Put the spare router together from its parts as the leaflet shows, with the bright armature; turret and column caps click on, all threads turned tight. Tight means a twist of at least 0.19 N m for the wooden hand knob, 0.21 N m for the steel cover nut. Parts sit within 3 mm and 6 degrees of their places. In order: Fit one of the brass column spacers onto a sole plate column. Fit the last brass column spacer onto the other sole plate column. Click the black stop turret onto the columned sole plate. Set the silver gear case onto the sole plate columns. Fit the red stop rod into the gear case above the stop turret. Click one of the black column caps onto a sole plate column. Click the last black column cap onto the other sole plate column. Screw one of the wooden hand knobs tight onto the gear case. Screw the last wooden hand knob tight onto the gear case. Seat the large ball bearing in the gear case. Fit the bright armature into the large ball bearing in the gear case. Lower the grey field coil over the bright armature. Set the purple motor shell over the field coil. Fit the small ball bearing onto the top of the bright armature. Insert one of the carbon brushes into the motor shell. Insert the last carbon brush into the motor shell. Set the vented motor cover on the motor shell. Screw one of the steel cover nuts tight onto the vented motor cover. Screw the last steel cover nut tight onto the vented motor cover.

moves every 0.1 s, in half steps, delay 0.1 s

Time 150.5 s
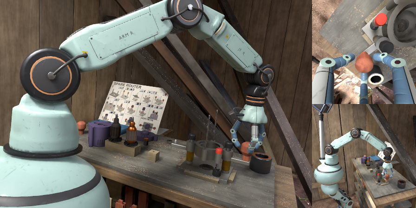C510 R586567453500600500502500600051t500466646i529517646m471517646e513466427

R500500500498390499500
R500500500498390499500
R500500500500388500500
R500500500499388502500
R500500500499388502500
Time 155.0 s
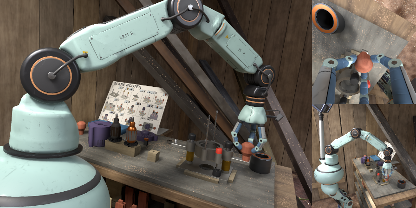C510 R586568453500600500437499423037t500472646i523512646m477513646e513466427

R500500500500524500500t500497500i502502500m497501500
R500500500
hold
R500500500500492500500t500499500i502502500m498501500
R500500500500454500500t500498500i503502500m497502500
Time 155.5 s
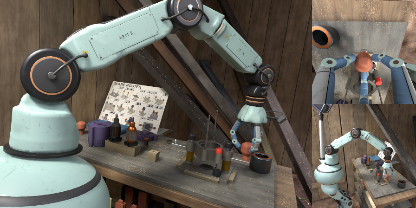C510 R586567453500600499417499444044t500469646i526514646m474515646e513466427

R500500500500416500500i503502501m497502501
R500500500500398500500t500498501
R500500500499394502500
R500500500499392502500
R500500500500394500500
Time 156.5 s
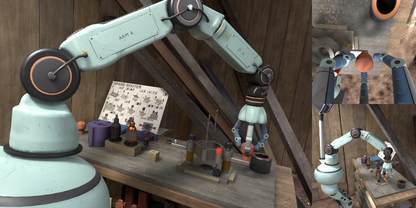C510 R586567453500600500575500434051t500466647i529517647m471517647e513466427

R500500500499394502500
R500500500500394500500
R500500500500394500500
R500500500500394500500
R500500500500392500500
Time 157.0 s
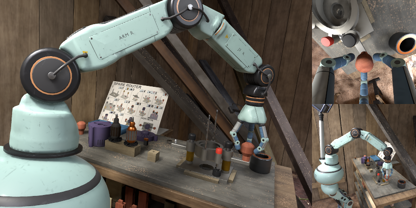C510 R586567453500600500599500516051t500466647i529517647m471517647e513466427

R500500500500394500500
R500500500497394501500
R500500500497392501500
R500500500500394500500
R500500500500394500500
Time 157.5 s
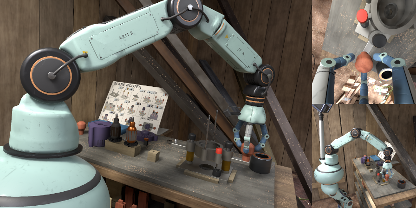C510 R586567453500600499539501592051t500466647i529517647m471517647e513466427

R500500500500400500500
R500500500500438500500
hold
hold
R500500500500500500500t500507500i495497500m505497500
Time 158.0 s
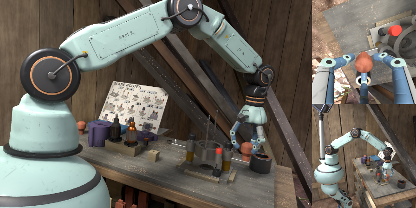C510 R586567453500600500473500596051t500466647i529517647m471517647e513466427

Rt500513500i489494500m510494500
Rt500512500i489494500m511494500
Rt500503498i496498498m505497498
Rt500514493i482490490m519489490
Rt500526485i469482478m532481478
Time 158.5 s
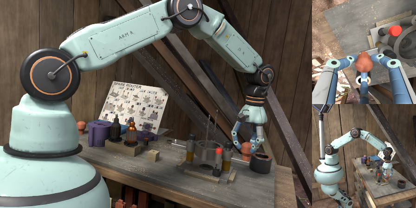C510 R586567453500600500473500596038t500473648i523514648m476515648e513466427

R500500500500508500500t500531482i465480474m536478473
R500500500500544500500t500530483
R500498500500582500500t500524488i471484482m530481481
R500498500500602500500t500520491i475486486m525483485
R500498500500606500500t500522489i473485484m527482483
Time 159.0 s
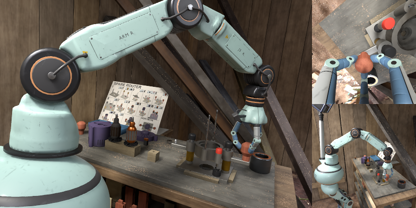C510 R586568453500600500514500599035t500475646i522513646m477514646e513466427

R500498500500606500500t500525487i470483480m530480479
R500498500500604500500t500528485i466481477m534479476
R500498500500604500500t500529484i465481475m535478474
R500498500501606498500
R498498499501606498500
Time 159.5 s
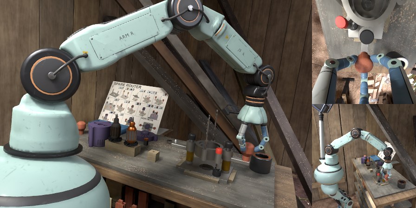C510 R586568453499600499586501552035t500475646i522512646m477514646e513466427

R499498497500604500500
R501498498500588500500
R499498497500574500500
R498498499501568498500i464482475m533476475
R500498500501562498500m531474475
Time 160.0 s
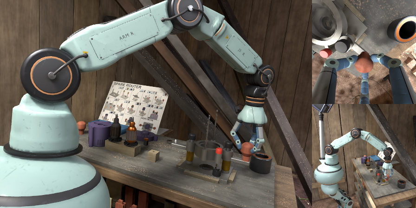C510 R586568453500600499595500469035t500475646i524511646m480516646e513466427

R500498500500538500500i461485475m529473476
R500498500500516500500
Rm527471476
Ri459487474
hold
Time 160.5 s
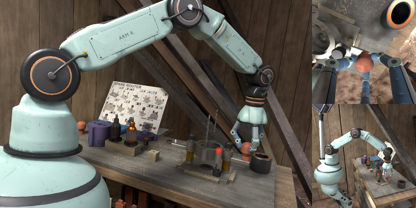C510 R586568453500600500582500443035t500475646i526509646m482517645e513466427

Ri459488474m526470475
Rt500522489i468487482m524477482
Rt500508497i488496496m508492496
Rt500499500i501500500m499500500
Rt500497500i502502500m497501500
Rt500496500i503503500m496502500
Rt500493500i504506500m491501500
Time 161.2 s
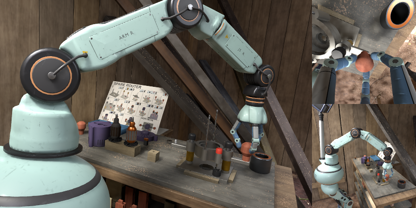C510 R586568453500600500582500442041t500472646i529511646m480519646e513466427

Ri502506500m491500500
Rm493499501
hold
hold
R500488500m500499500
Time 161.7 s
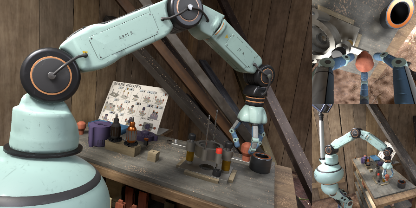C510 R586568453500600499581500442054t500465646i531517646m470519647e513466427

R500472500500498500500m500499500
R500452500500492500500
R500432500500482500500t500499501i500501501m499500500
R500414500499466502500
R497404501499454502500t500499500i500501500
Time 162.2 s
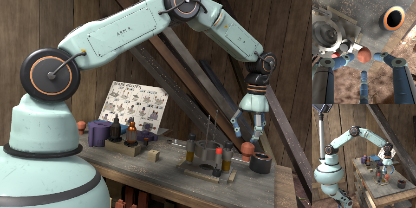C510 R586555453500600499587500451055t500465647i531517647m469518647e510461426

R486410506500450500500
R469422516500450500500
R447442529499450502500
R427464542499448502500
R414488550500446500500
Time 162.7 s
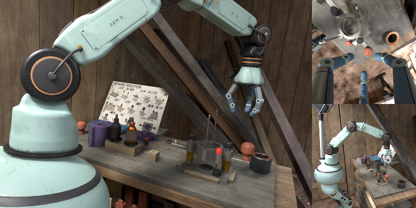C510 R575535458500600499600500500055t500464646i531518646m469518647e498448426

R406504553500442500500
R405514555499440502500
R405520555499442502500
R405524555499442502500
R406522553501442503500
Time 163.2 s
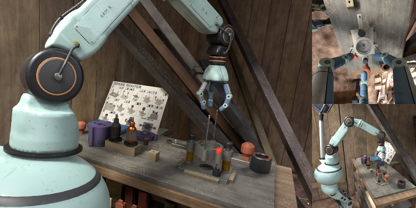C510 R552538471500600499588500548055t500464646i531518646m469518647e485440429

R406522553501442503500
R406522553502442501500
R405522555500440500500
R406522553500442500500
R406524553501442503500
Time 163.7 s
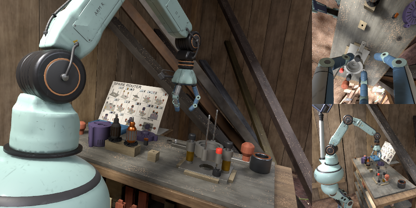C510 R526544485501600499549500587055t500464646i531518646m469518647e473436433

R406522553501442503500
R406522553500442500500
R403522554500440500500
R405522555501440503500
R406522553501442503500
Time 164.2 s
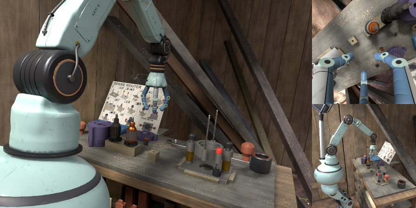C510 R500550499501600499495501600055t500464646i531518646m469518647e464436438

R406524553502442501500
R406524553502442501500
R406522553499442502500
R406522553499442502500
R406522553502442501500
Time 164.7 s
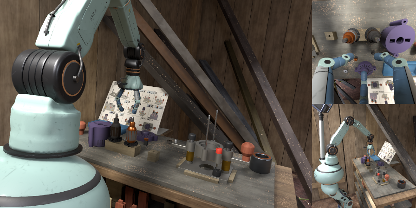C510 R474556513500600499443501582055t500464646i531518646m469518647e456439447

R406522553502442501500
R404522552502440501500
R403522554502440501500
R405522555502442501500
R406524553500442500500
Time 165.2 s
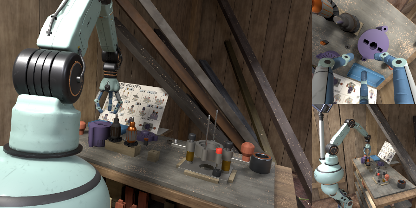C510 R445563529500600500406500535056t500464646i531518646m469518647e444449459

R406524553500442500500
R407526551501442503500
R410528549501444503500
R416532547502446501500
R434538538502454501500
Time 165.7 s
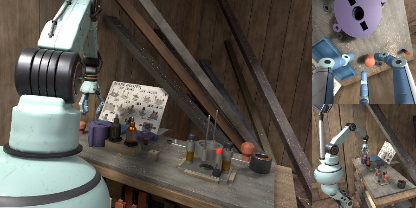C510 R421570542500600499402500482056t500464646i531518646m469518647e432462469

R452538527502464501500
R475532514502478501500
R491526504502490501500
R500514500
hold
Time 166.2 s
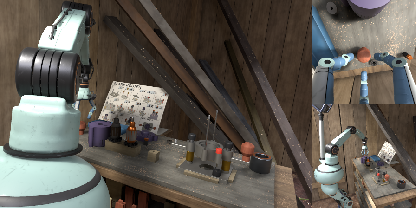C510 R414578546499600500407499464056t500464646i531518646m469518647e428470473

hold
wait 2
R502508501
R502518501
R502530501498498499500
R500536500
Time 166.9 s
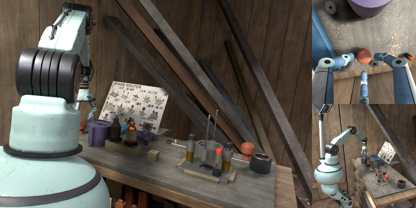C510 R414580546499600500407499464056t500464646i531518646m469518647e428471473

R500532500
R500522500
R500510500500500500500
hold
R500500500
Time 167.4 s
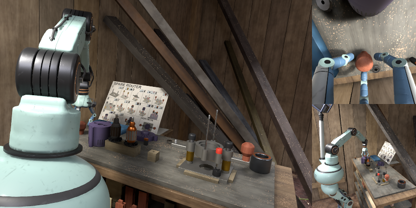C510 R414586546500600499407499463056t500464646i531518646m469518647e428475476

Rt500505500i495497500m505497500
Rt500511500i490494500m510494500
Rt500511500i490494500m510494500
Rt500511500i491494500m510494500
Rt500503498i494497497m506496497
Rt500510495i485491492m515491492
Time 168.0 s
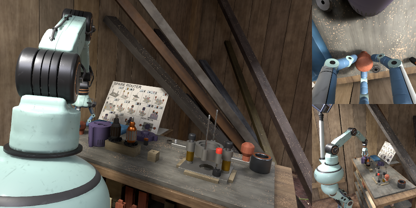C510 R414586546500600499407499463038t500473647i524514648m476514648e428475476

Rt500517491i477486486m524486486
Rt500518492i477487488m523488487
Ri478488488
hold
hold
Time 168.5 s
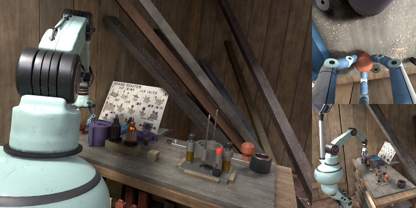C510 R414587546500600499407499463036t500474646i523513646m478513646e428475476

R500488500
R500474500
R500450500
R502430501
R510416494
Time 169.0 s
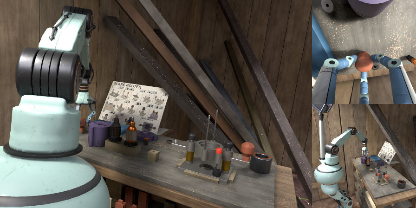C510 R414581546500600499407499463036t500474646i523513646m478513646e428472474

R523414485
R545424473
R563442465
R578458457
R585472451
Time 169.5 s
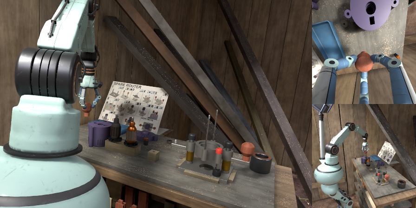C510 R425559540499600499407499463036t500474646i523513646m478513646e436454463

R590482447m521487488
R590490447
R592494448
R592496448
R592494448
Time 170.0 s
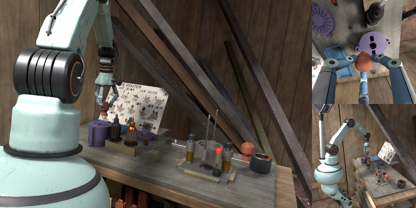C510 R450556526499600499407499463036t500474646i523513646m477512646e447444453

R592494448
R590494447
R592494448
R592496448501502498500
R592496448
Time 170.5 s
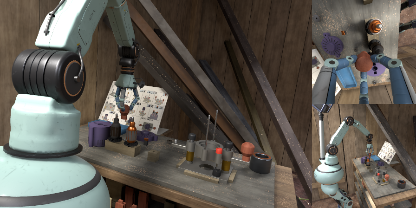C510 R472554513499600499407499463036t500474646i522513646m477512646e454439447

R591494445
R592494446
R592494448
R592496448
R592498448
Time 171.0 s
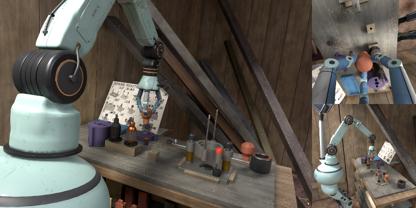C510 R497553499499600500407499464036t500474646i522513646m477512646e463437440

R590500447
R587504448
R580512453
R560524465
R538534479
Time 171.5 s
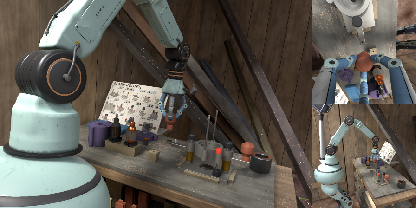C510 R521554486499600500407499464036t500474646i522513646m477512646e473438437

R518532491
R505526498
R500514500
hold
hold
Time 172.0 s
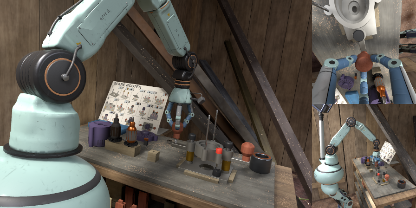C510 R526561483499600500407499464036t500474646i522513646m477512646e478442438

hold
hold
R500500500500494500500t500518492i479487489
R499502502500486500500
R499502502500482500500
R499502502500482500500
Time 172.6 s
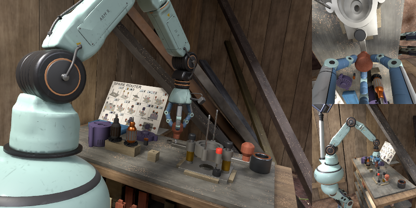C510 R526562483499600500409499458036t500474646i523513646m477512646e478442439

R500506500500488500500
R498512499
R498514499
R500514500
R500514500
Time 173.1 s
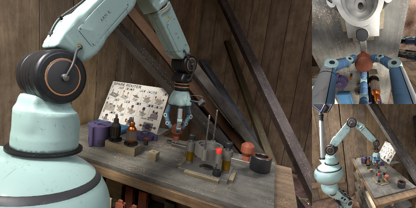C510 R526564483499600500413499451036t500474646i523513646m477512646e479443440

R500514500
hold
hold
hold
R500502500500546500500
R500502500500592500500
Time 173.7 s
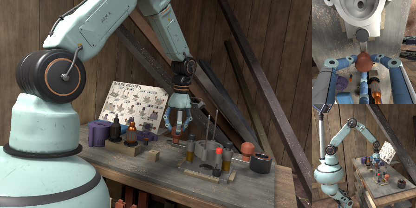C510 R526566483500600500411500455036t500474646i523513646m478513646e480444440

R500502500500610500500
R500502500500612500500
R500502500500612500500
R500502500502612501500
R500502500502612501500
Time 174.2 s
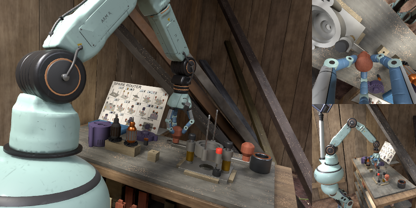C510 R526566483500600500414500551036t500474646i523512646m478513646e480444440

R498502499500612500500
R498502499500612500500
R500502500502610501500
R500502500502610501500
R500502500500612500500
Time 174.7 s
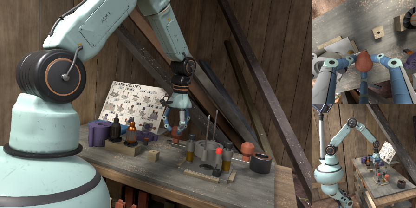C510 R526566483500600500500500600036t500474646i523512646m478513646e480444440

R498502499500612500500
R498502499502610501500
R498502499502612501500
R500502500500612500500
R499502502500610500500
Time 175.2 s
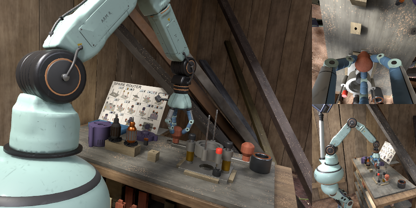C510 R526566483500600500581500559036t500474646i523513646m477513646e480444440

R499502502500610500500
R498502499502612501500
R498500499502612501500
R500500500500610500500m521485488
R499500502500612500500
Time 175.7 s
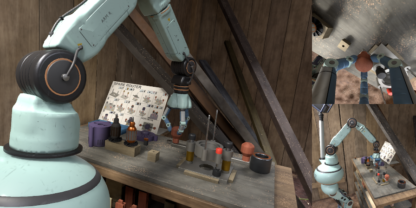C510 R526566483500600500592500461036t500474646i523513646m478513646e480444440

R499500502500610500500
R500500500500610500500
R500500500500612500500
R500500500502610501500t500513494i483491492m516489492
R500500500502610501500t500505498i494497498m506496498
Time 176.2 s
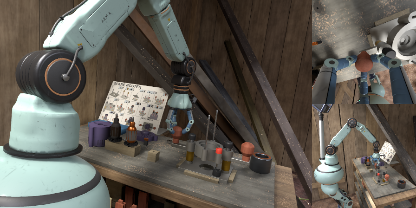C510 R526566483500600500513500401036t500474646i523513646m478513646e480444440

R499500502500604500500t500499500i501500500m499501500
R499500502500566500500t500497500i503502500m497502500
R500502500500524500500t500495500i504502500m496502500
Rt500494500i504503500m494502500
R500500500t500496500m496502500
